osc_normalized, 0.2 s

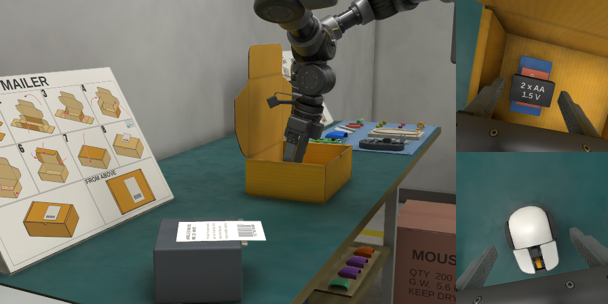R 607 -392 81, 24 7 -97, 29 -96 0, 108. L 479 -8 69, 26 -1 -97, -3 -100 0, 81. Base. Camera 86 1289 379, 39 -90 -20, -92 -39 -1

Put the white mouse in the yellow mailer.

[0.001, 0.001, -0.095, 0.003, -0.005, -0.008, -0.96, -0.028, 0.001, 0.206, 0.000, 0.000, 0.000, -0.47, 0.000, 0.000, 0.000]
